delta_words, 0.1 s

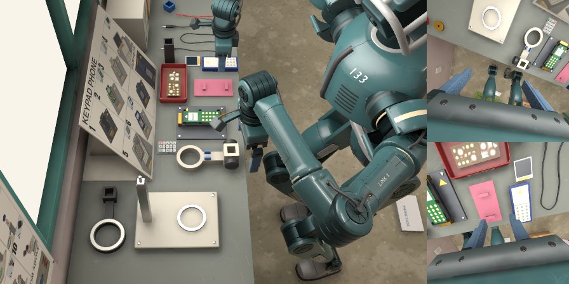R 61 1085 1044, -1 100 -1, -2 1 100, 48. L 113 939 632, 0 100 0, -18 0 98, 110. Base. Camera 1177, 3 82 56, 100 -3 0

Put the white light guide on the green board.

R right 11 down 9 away 47 tipaway 0 L right 0 B500500500
